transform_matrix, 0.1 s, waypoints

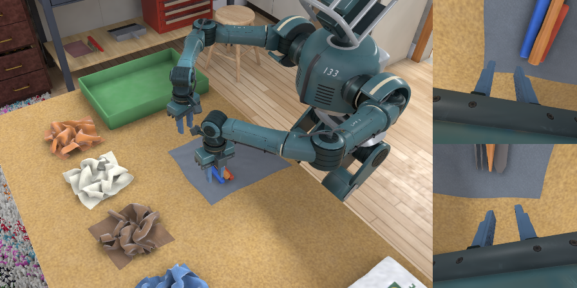R 513 -174 79, -1 0 -100, 95 31 -1, 32. L 535 65 70, 0 0 -100, -100 0 0, 32. Base. Camera 960 788 999, -37 -62 -69, -86 51 1
right matrix: -0.311 0.950 -0.008 0.513 0.950 0.311 -0.004 -0.174 -0.001 -0.009 -1.000 0.079; gripper: 0.032
left matrix: 0.005 -1.000 0.000 0.535 -1.000 -0.005 0.004 0.065 -0.004 0.000 -1.000 0.070; gripper: 0.032
base: 0.000 0.000 0.000

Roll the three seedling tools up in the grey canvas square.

right matrix: -0.166 0.986 -0.009 0.537 0.986 0.166 -0.003 -0.166 -0.001 -0.009 -1.000 0.060
left matrix: 0.017 -1.000 0.002 0.545 -1.000 -0.017 0.006 0.079 -0.006 -0.002 -1.000 0.057
base: 0.000 -0.001 0.000
